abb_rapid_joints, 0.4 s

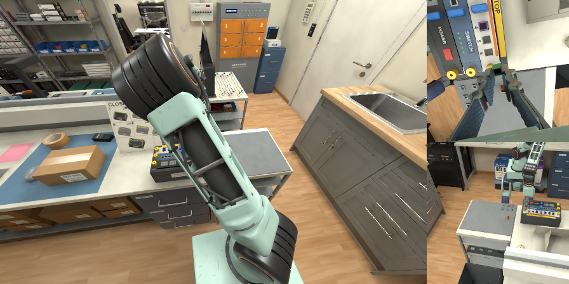R joints -46 38 -53 95 32 64 71, 531 74 177, -1 -1 -100, 100 5 -1, 16. Torso joints 399. Base. Camera -2 119 676, 67 -14 -72, -21 -98 0
MoveAbsJ [-45.9,37.7,-53.0,95.5,32.3,63.9,71.2], vmax, fine, tool0;
g_MoveTo 15.6;
Set_torso [399.0];
Set_base [0.0,0.0,0.0];

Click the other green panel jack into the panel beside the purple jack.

MoveAbsJ [-51.6,39.3,-52.5,97.2,34.7,61.7,81.9], vmax, fine, tool0;
g_MoveTo 0.0;
Set_base [-0.1,0.0,0.0];
